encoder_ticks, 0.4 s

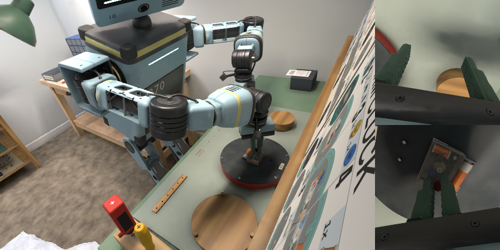R joints 102 8 -104 79 -92 75 -54, 485 6 71, 0 -1 -100, -80 -60 0, 11. L joints 101 49 -95 129 81 -85 -102, 358 188 131, 0 0 -100, 3 100 0, 72. Torso joints 476. Base. Camera 722 -583 651, -56 60 -57, 80 58 -18
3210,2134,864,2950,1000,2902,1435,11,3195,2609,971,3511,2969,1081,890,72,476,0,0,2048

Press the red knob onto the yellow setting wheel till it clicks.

3211,2134,865,2950,1001,2903,1434,26,3194,2608,970,3510,2969,1081,890,72,477,0,0,2048
